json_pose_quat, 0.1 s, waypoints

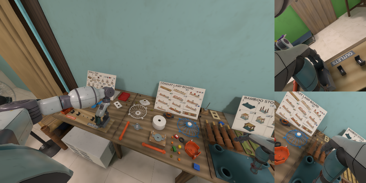R 490 -429 1020, 0 -1 -100, 100 0 0, 119, tips 21 -14 152, 30 130 154, 6 130 154. L 490 466 885, 1 -1 -100, 100 3 1, 92, tips 21 -2 153, 34 -114 154, 9 -114 154. Base. Camera 128 29 1551, 76 27 -60, 34 -94 0
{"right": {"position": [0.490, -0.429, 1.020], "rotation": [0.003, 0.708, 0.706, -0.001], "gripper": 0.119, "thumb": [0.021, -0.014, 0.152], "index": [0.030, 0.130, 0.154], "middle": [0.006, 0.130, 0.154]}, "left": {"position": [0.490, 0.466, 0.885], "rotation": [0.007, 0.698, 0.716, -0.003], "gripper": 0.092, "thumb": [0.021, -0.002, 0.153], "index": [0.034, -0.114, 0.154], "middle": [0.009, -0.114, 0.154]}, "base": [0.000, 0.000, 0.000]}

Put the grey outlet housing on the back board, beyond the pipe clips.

{"right": {"position": [0.489, -0.430, 1.021], "rotation": [0.002, 0.709, 0.705, -0.001], "middle": [0.006, 0.130, 0.155]}, "left": {"position": [0.490, 0.466, 0.879], "rotation": [0.006, 0.698, 0.716, 0.001], "gripper": 0.078, "thumb": [0.022, -0.033, 0.152], "index": [0.033, -0.097, 0.155], "middle": [0.009, -0.100, 0.153]}}
